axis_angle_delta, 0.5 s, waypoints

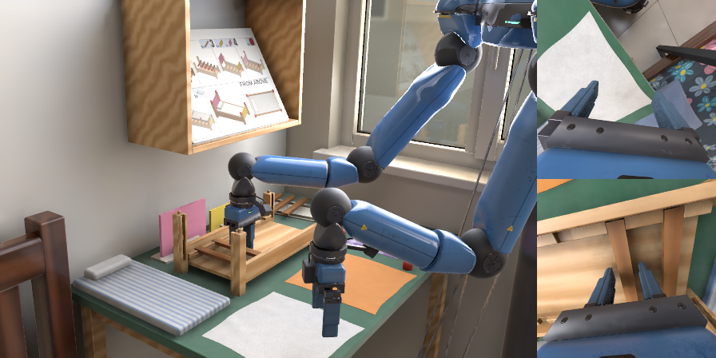R 622 -195 792, 0 0 -100, 66 75 0, 42. L 486 219 831, 0 0 -100, 0 100 0, 94. Base. Camera 706 1154 1399, -11 -95 -29, -99 10 2

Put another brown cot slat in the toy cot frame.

right position: -2.7 -2.9 5.6; rotation: -0.57 -0.55 -0.61 6.3
left position: 0.0 0.0 0.0
base: 0.0 0.0 0.0
